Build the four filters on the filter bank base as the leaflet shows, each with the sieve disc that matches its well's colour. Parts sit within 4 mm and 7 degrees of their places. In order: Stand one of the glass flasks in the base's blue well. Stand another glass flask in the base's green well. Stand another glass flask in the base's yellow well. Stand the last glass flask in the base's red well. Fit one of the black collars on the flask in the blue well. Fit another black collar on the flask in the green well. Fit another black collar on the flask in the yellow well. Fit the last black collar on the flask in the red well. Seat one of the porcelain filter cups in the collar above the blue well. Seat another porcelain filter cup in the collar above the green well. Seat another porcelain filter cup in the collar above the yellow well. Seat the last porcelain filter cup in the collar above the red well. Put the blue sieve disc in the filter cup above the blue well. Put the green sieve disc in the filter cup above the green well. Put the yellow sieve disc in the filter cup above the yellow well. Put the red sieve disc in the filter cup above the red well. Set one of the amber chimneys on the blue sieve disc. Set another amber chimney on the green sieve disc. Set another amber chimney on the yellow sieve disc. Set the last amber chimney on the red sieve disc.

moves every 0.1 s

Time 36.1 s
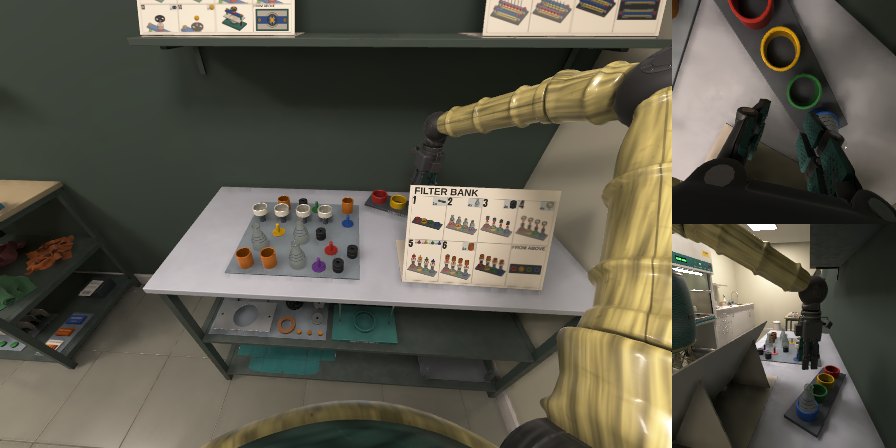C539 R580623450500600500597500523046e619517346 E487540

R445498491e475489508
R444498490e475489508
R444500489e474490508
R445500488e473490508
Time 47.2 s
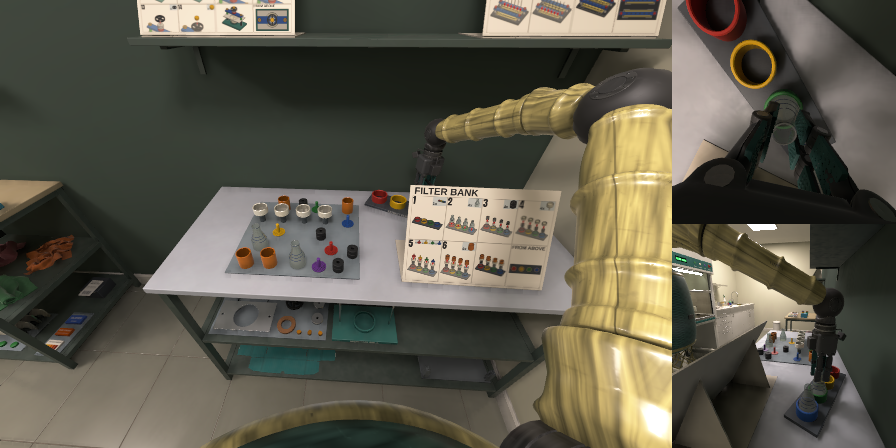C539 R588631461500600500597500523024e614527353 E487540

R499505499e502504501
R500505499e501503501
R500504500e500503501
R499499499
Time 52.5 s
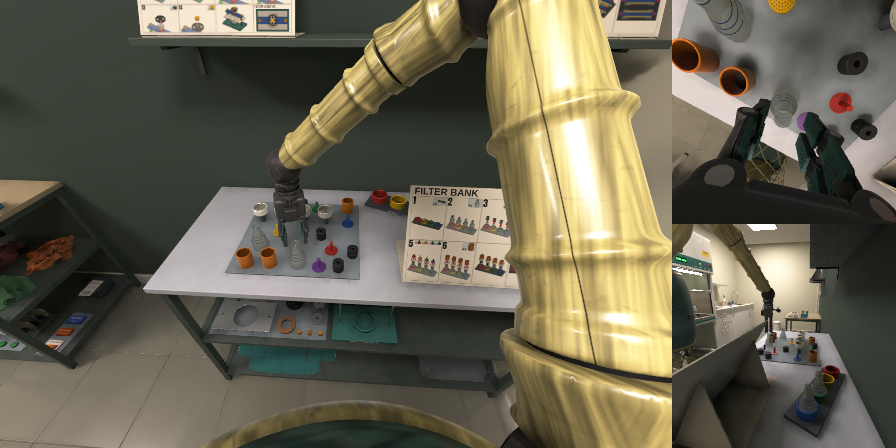C539 R471626389500600500597500523046e551490346 E487540

R500515501
R500520501
R500519501
R500514499e497508506
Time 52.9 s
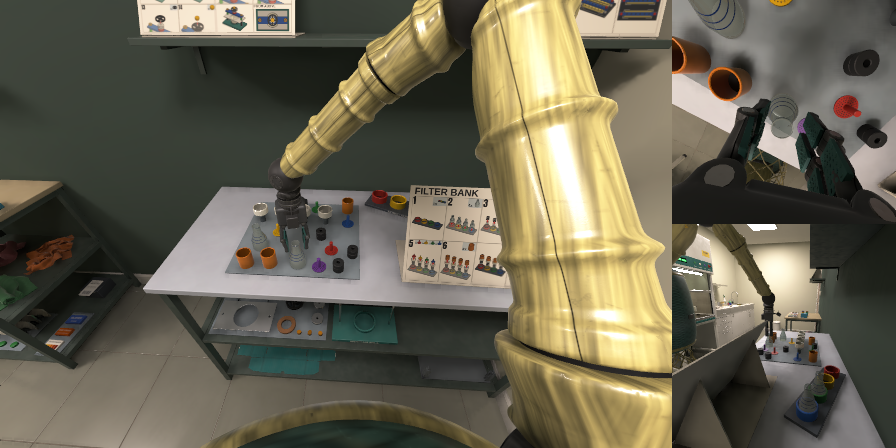C539 R471633390500600500597500523046e548493348 E487540

R500508499
R500504500
hold
hold
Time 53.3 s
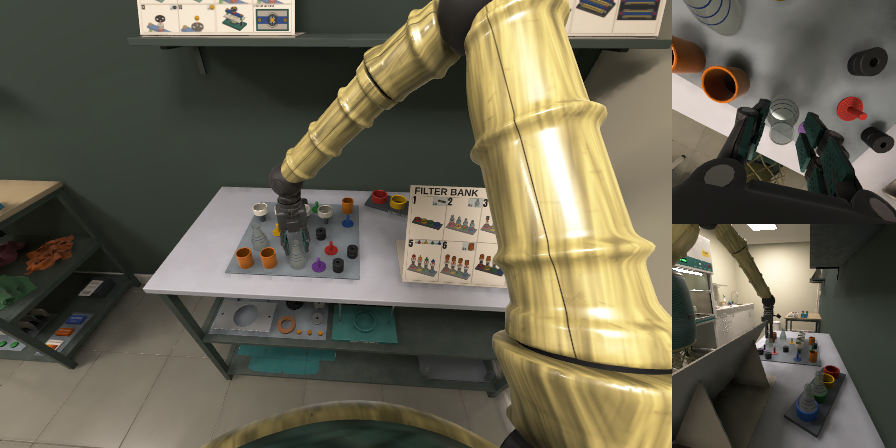C539 R471635390500600500597500523046e548495349 E487540

hold
R500499500500500500471
hold
R500500500
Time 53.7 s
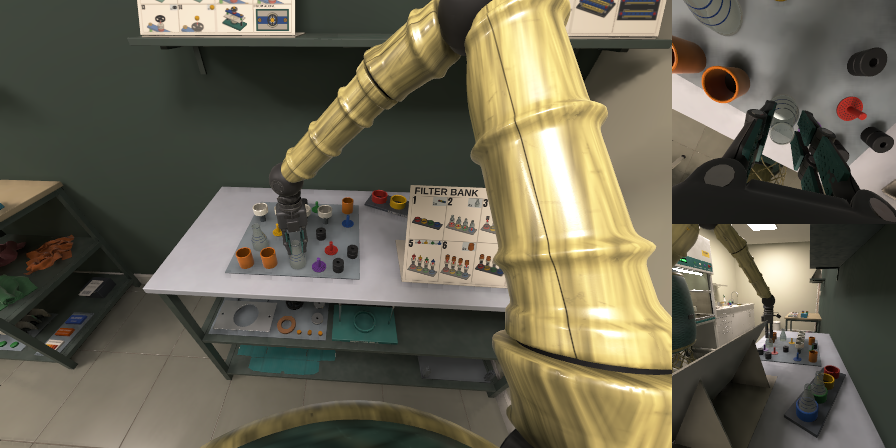C539 R471635390500600500597500523024e548495349 E487540

hold
R500499500
R501492500
R503483502
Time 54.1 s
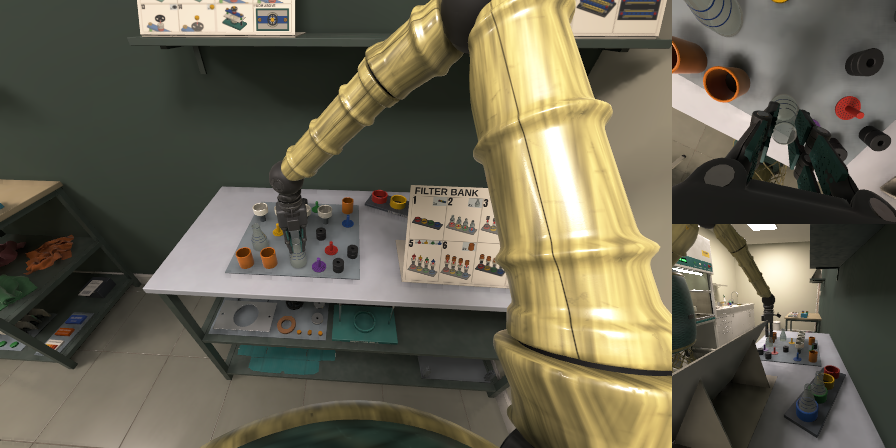C539 R472633390500600500597500523023e549494349 E487540

R512473510
R524469519
R533469527e539496496
R536475530e539501499
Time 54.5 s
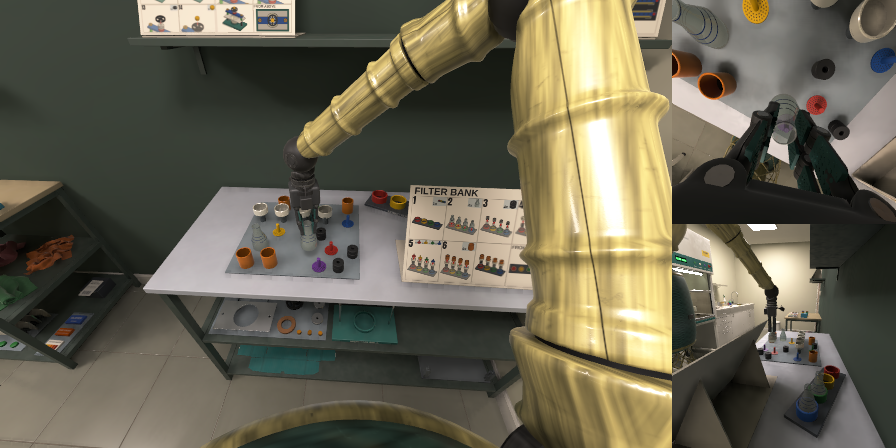C539 R482620399500600500597500523023e560490346 E487540

R538483532e534504501
R540490533e530507502
R541496533e528510504
R541498535e526512504
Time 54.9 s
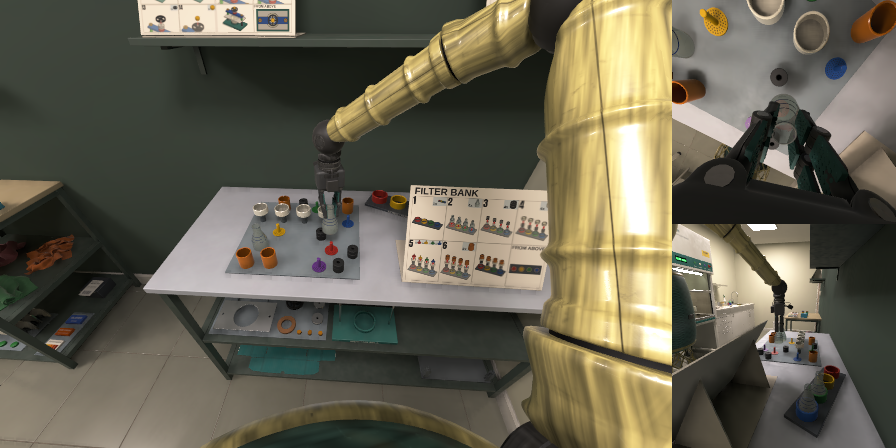C539 R500617413500600500597500523023e575494347 E487540

R542499536e525513505
R541499534e524513505
R542499534e523513504
R543499535e521515504
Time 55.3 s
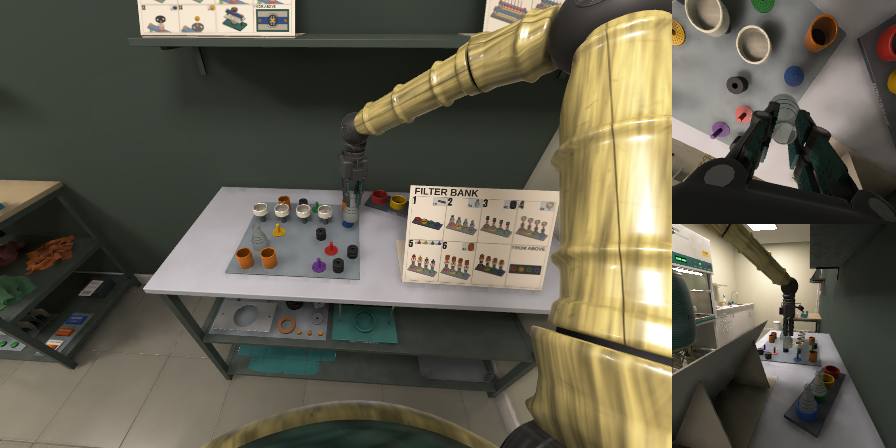C539 R518616429500600500597500523023e586500349 E487540

R542499535e519515505
R542498535e518515505
R541498535e516516506
R542498535e514518506
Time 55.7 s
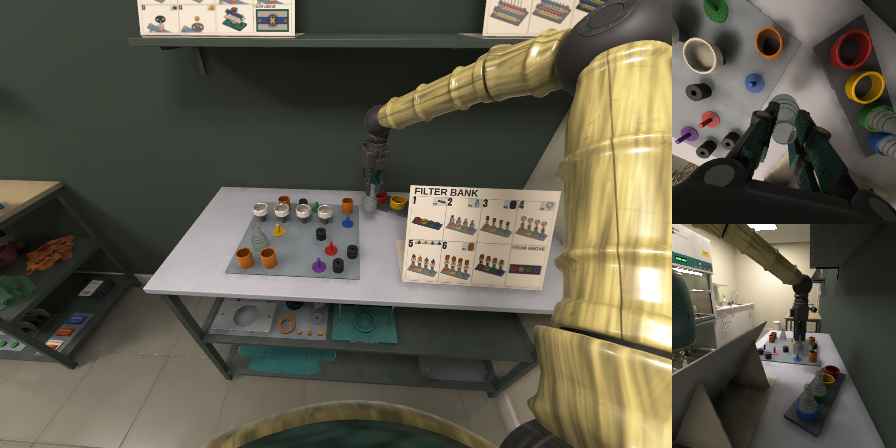C539 R537616444500600499597501523023e594507352 E487540

R542499535e512518507
R541499534e510518507
R541498535e507519508
R541499534e505520509
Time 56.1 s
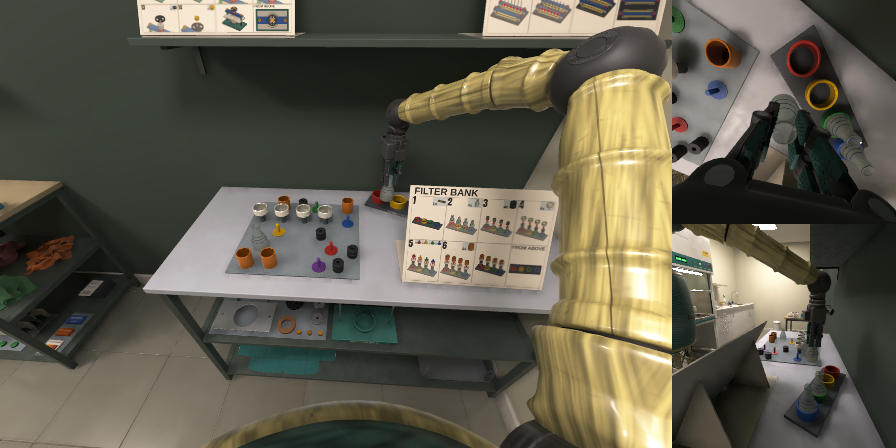C539 R555615459499600499597501523023e599515355 E487540

R538502532e503521510
R534505529e501522511
R524509521
R515510513
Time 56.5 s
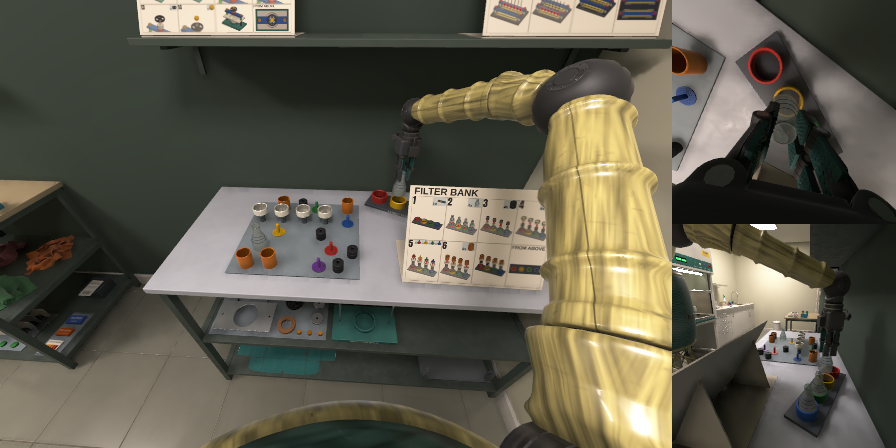C539 R568619470499600499597501523023e599525359 E487540

R506510505
R501507501
R499505499
R499503499
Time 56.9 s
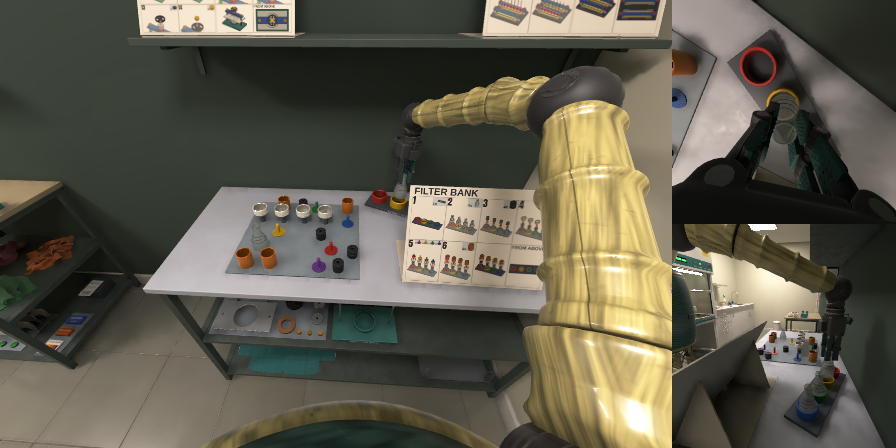C539 R569622471500600500597500523023e599527361 E487540

hold
R499500500
R499500500
hold
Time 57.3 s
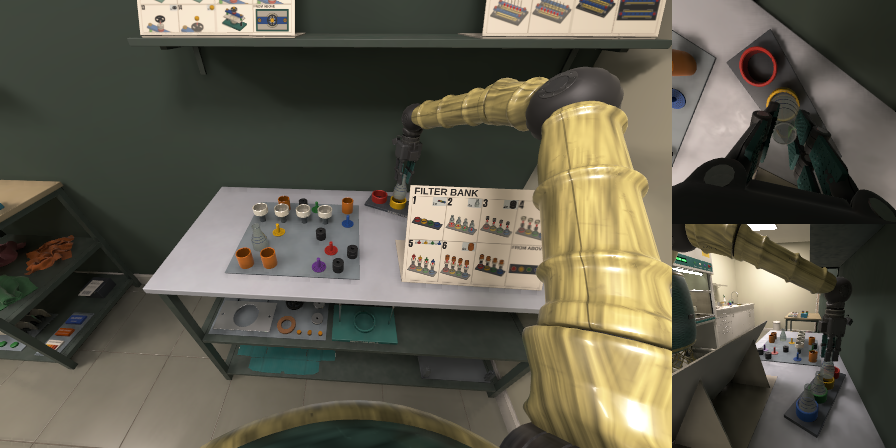C539 R569622471500600500597500523023e599528361 E487540

hold
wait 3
R499498499
hold
hold
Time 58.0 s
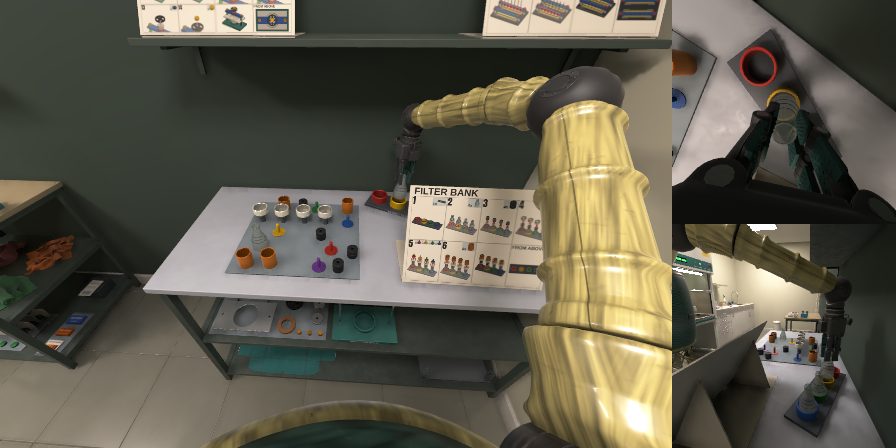C539 R569622471500600500597500523023e599527361 E487540

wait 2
R499502499
R499504499
R499505499
R499505499
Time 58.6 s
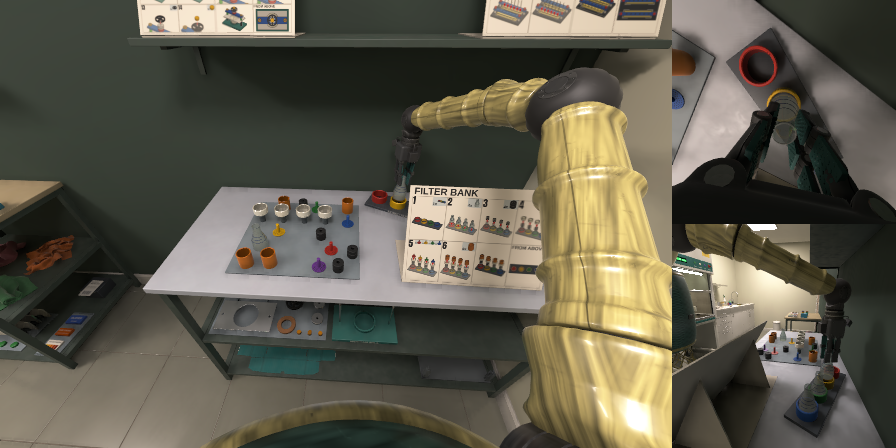C539 R569624471500600500597500523023e599528361 E487540

R500505499
R500504500
R500504500
R499505499
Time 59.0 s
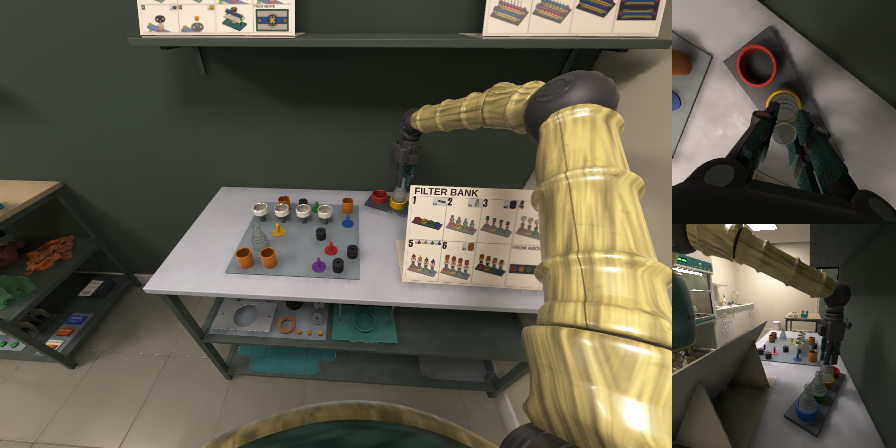C539 R569626471500600500597500523023e599529361 E487540

R499505499
R499505499
R499505500
R500505500
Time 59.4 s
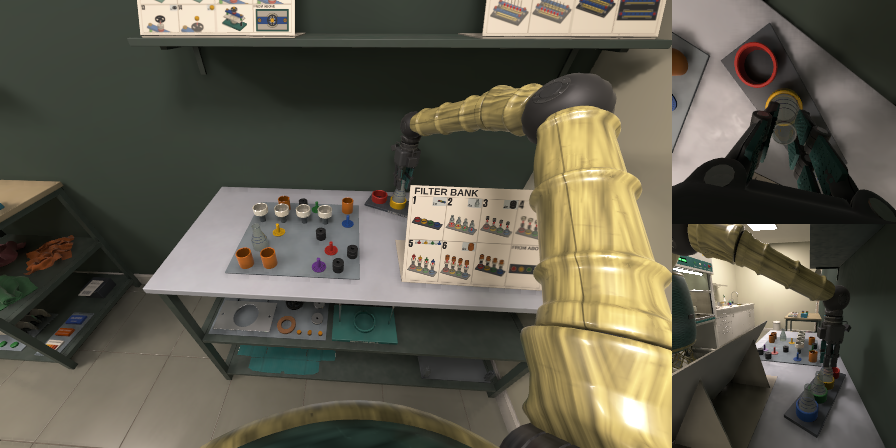C539 R569629471500600500597500523023e599530362 E487540

R500505500
R499505499
R499505499
R499504500
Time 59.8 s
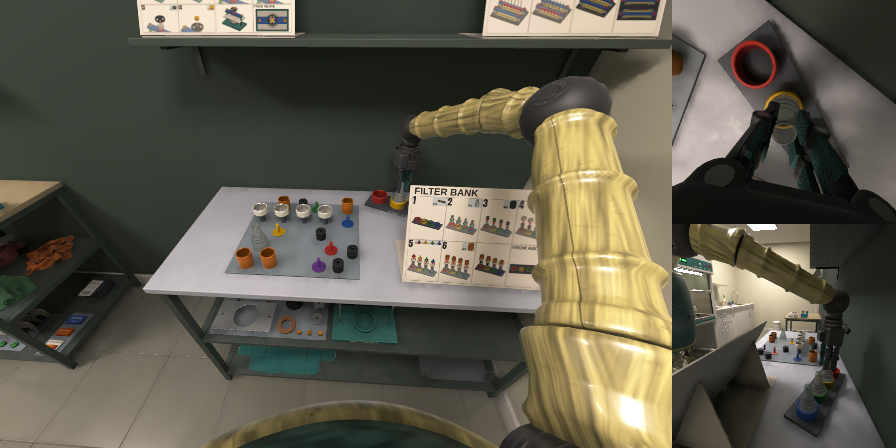C539 R569631471500600500597500523023e599531362 E487540

R500504500
R500505499
R500505499
R499503499
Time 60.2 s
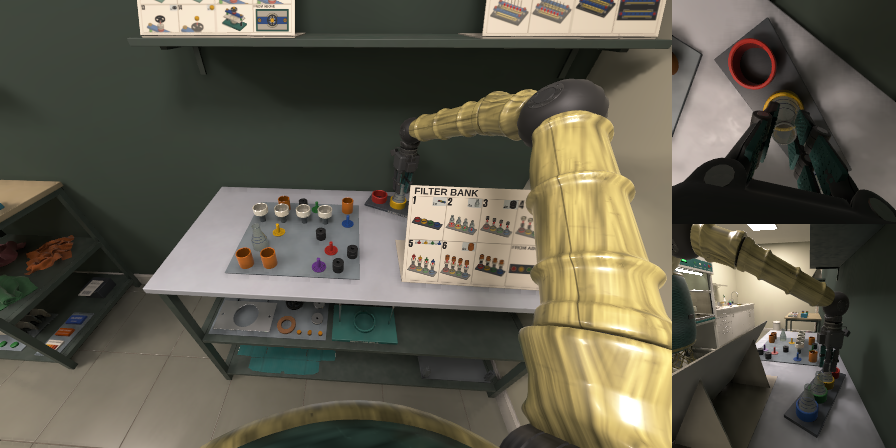C539 R569633471500600500597500523023e599532363 E487540

hold
hold
R500501500500500500523
R500500500
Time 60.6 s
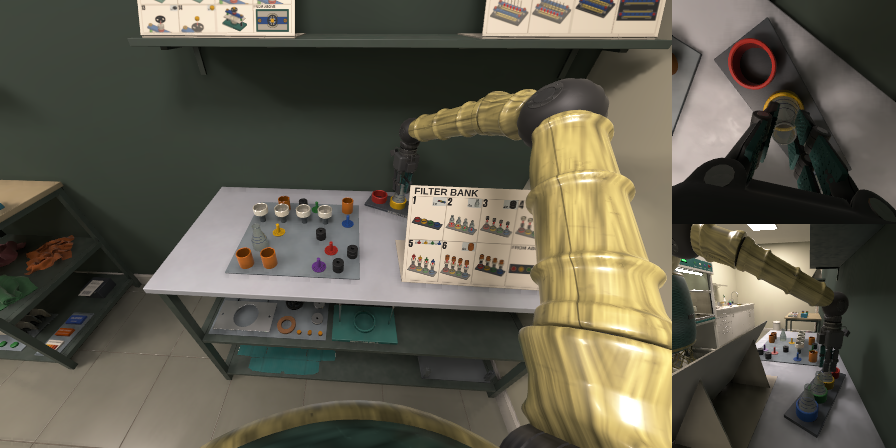C539 R569633471500600500597500523025e598532363 E487540

R500493500e504500499
R499483499
R497474498
R491469496
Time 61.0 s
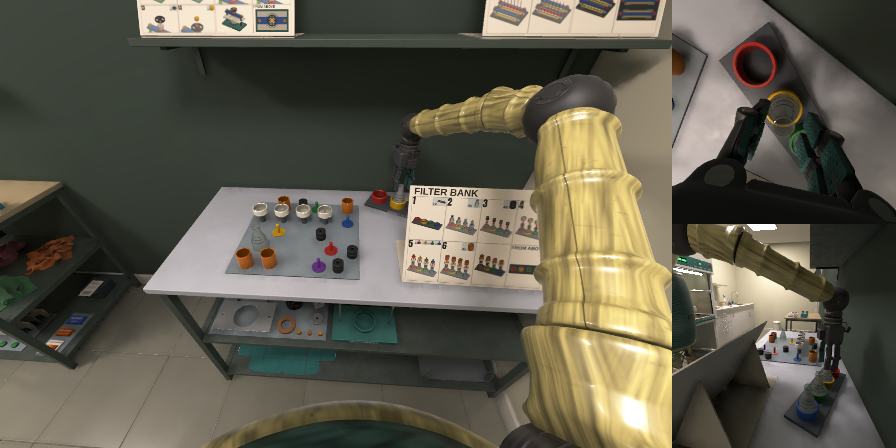C539 R569628471500600500597500523046e599529361 E487540

R477475490
R463485483
R454494479e488484496
R450497478e486486498
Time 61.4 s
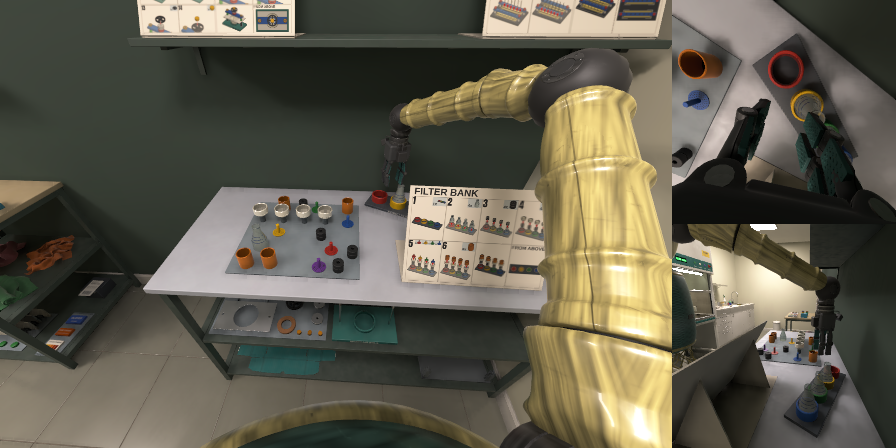C539 R555620465500600501597499523046e596521359 E487540

R450500477e484487499
R449499477
R449500476
R449500476
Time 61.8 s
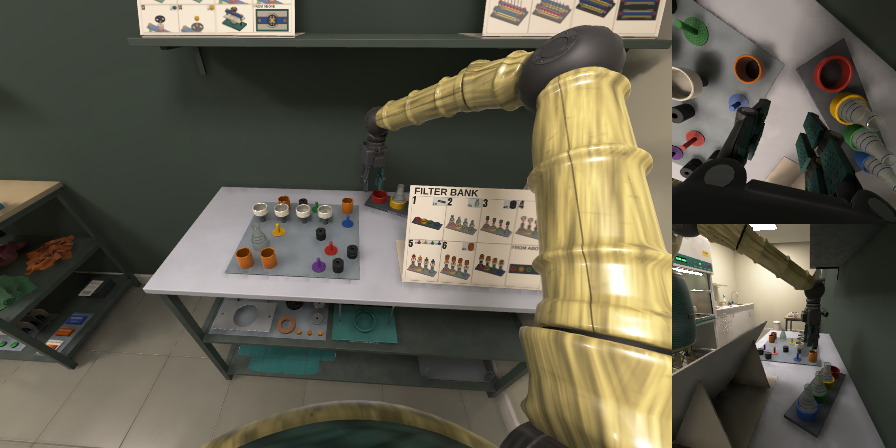C539 R533620455501600501597499523046e587514358 E487540

R449500477e478491500
R450500477
R450501477
R449500477
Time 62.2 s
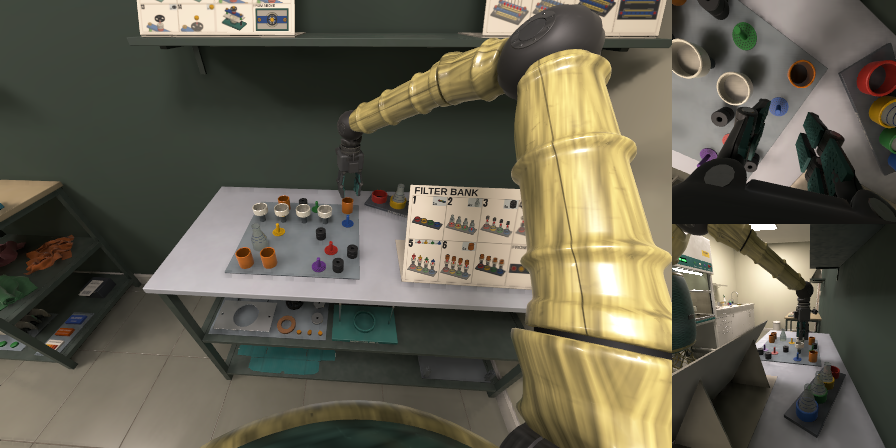C539 R512621445501600501597499523046e576509358 E487540

R449499477e474494501
R450499478
R452501478
R450501477
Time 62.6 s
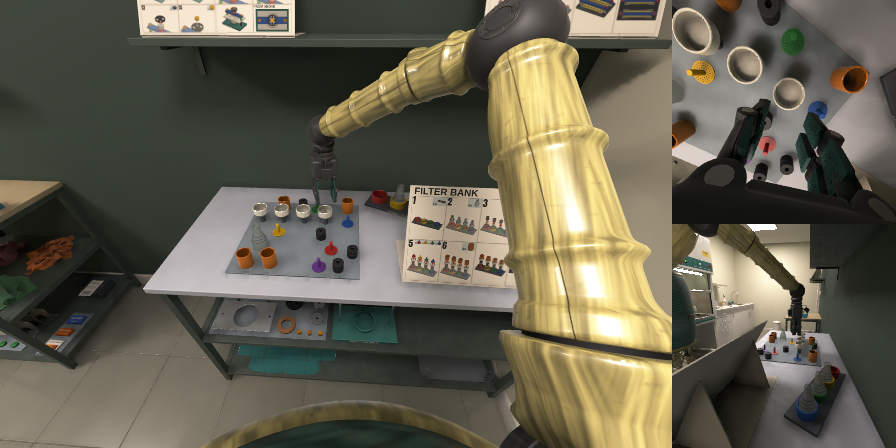C539 R490621435501600500597499523046e562507358 E487540

R449499477e470497499
R449499477e470498499
R450501477
R450501477
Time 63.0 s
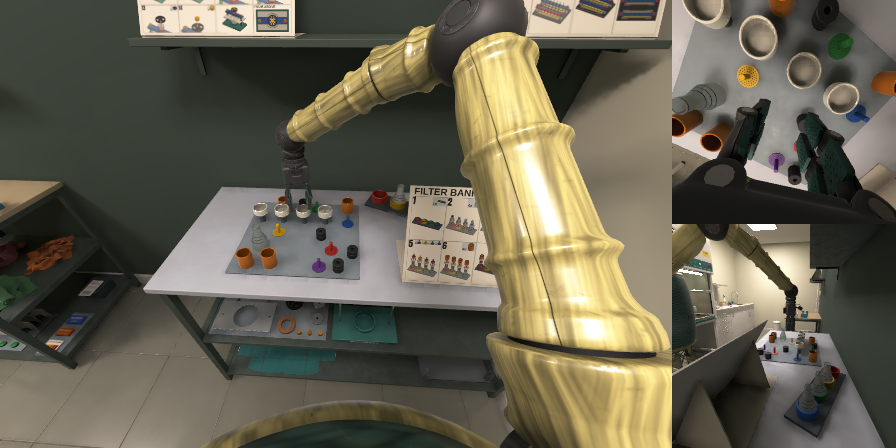C539 R468621425501600500597499523046e548505357 E487540

R450500477
R450500477e468502496
R454501479
R458503481
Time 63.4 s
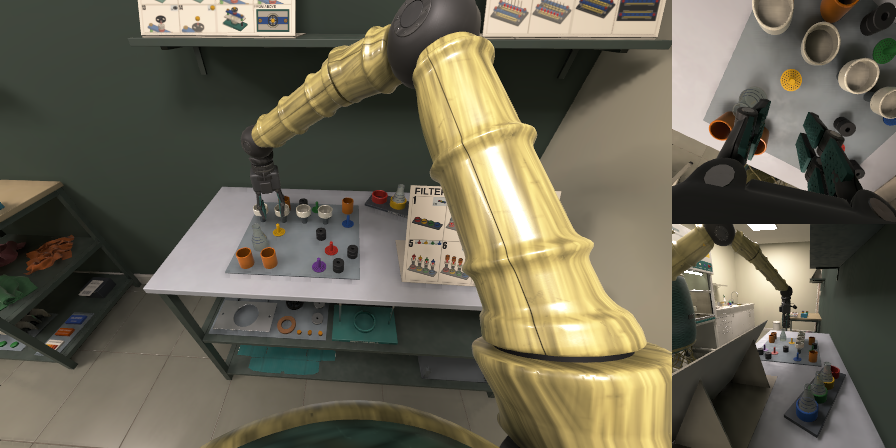C539 R447621415501600500597499523046e533505355 E487540

R465506483
R474508487
R485508493
R492507497
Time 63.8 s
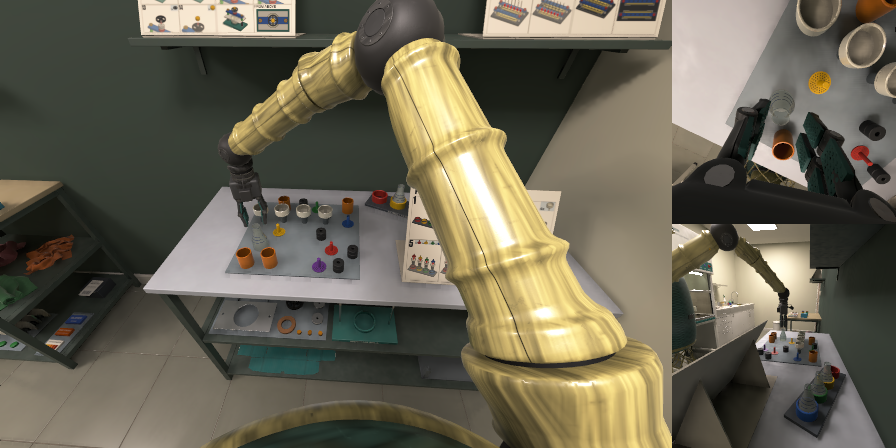C539 R436625410501600500597499523046e523507354 E487540

R497503499
hold
hold
hold
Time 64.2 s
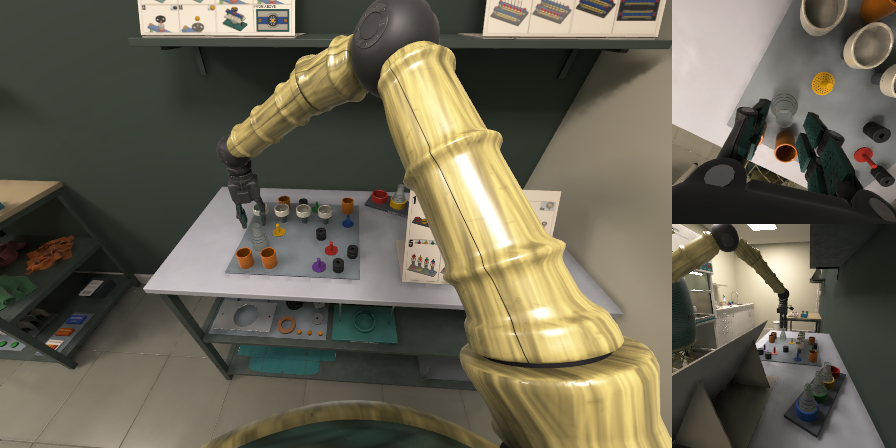C539 R435625410500600500597499523046e522507354 E487540

hold
hold
R500500500
R501501500
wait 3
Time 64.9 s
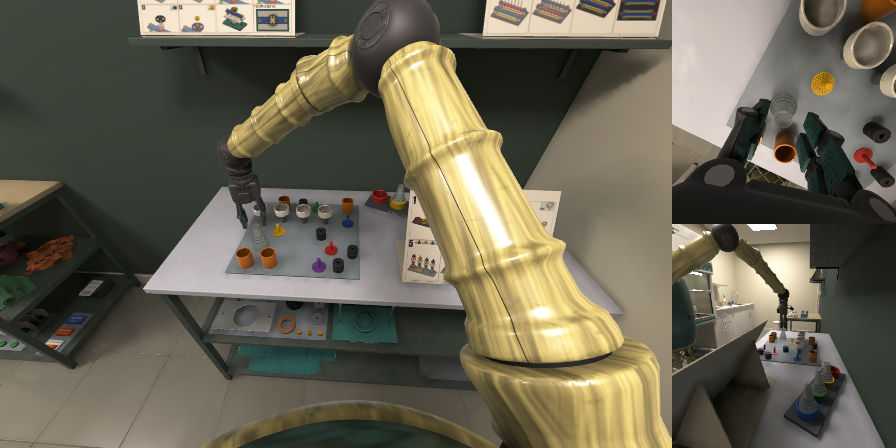C539 R435626410500600500597500523046e523508354 E487540

R500507500
R501515501e501510506
R501520501e500512507
R501519501
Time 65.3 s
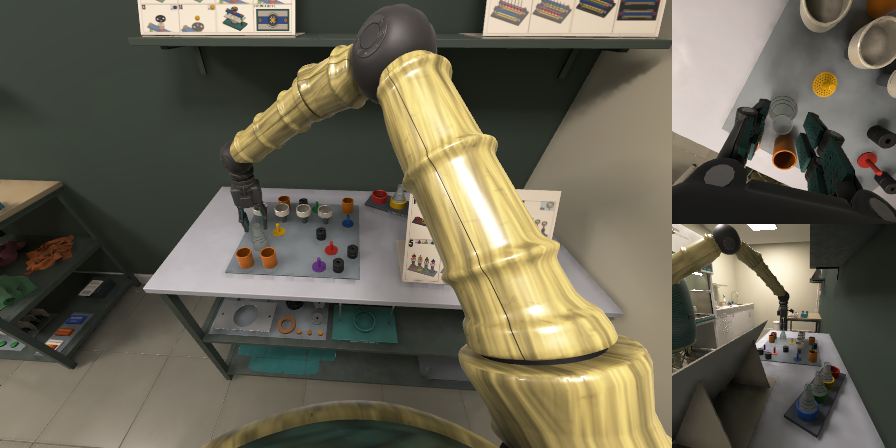C539 R435631410500600500597500523046e522511356 E487540

R500513499
R499509499
hold
hold
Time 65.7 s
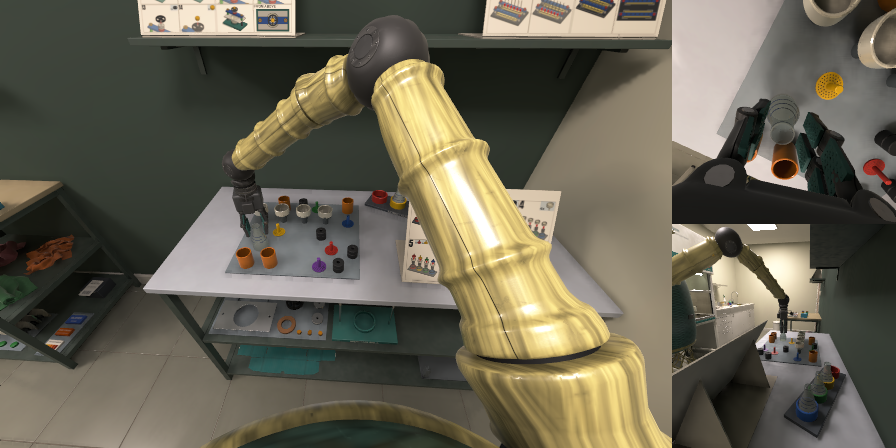C539 R435635410500600500597500523046e521513357 E487540

hold
hold
R500500499500500500471
hold
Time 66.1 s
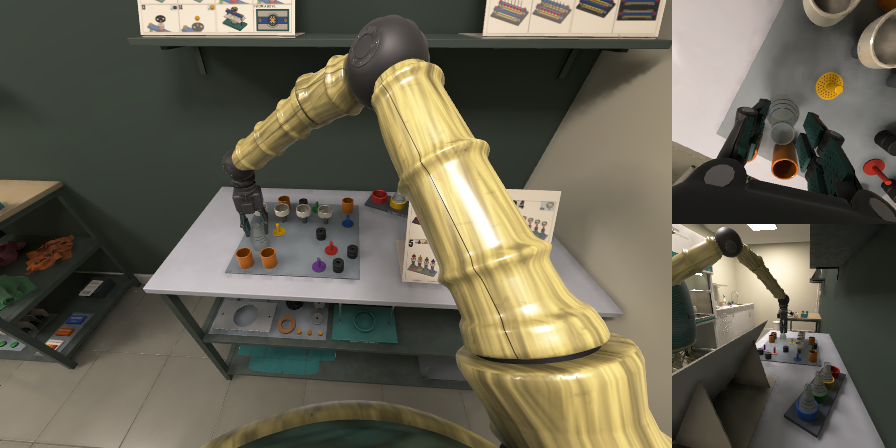C539 R435635410500600500597500523045e521513357 E487540

hold
hold
hold
hold
R500495500500500500493
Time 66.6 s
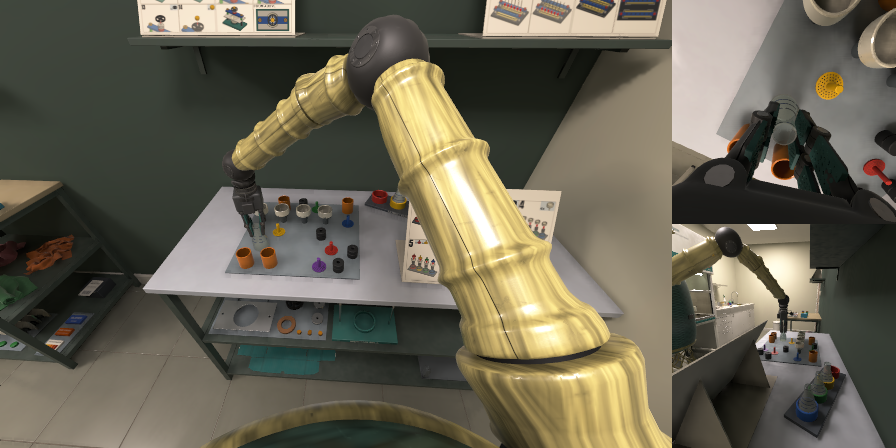C539 R435635410500600500597500523023e521513357 E487540

R501487501500500500504
R507477504
R518468511
R529464518
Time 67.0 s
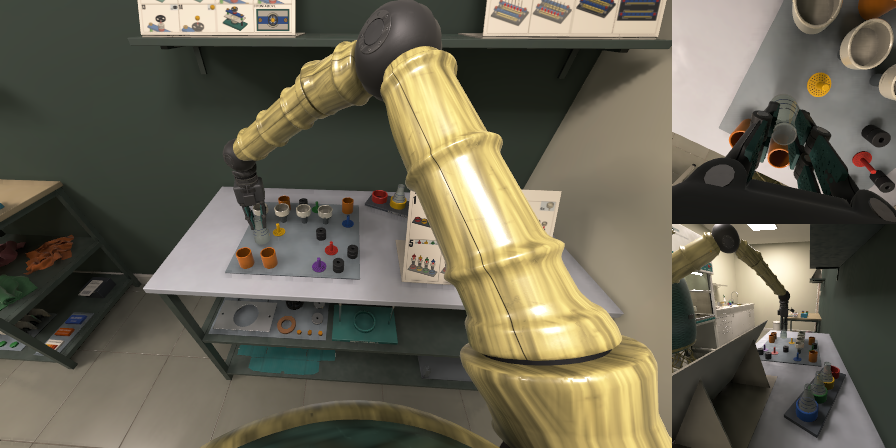C539 R439627412500600501597499523023e525508355 E487540

R536466522e536488501
R540472524
R543478526
R543484526
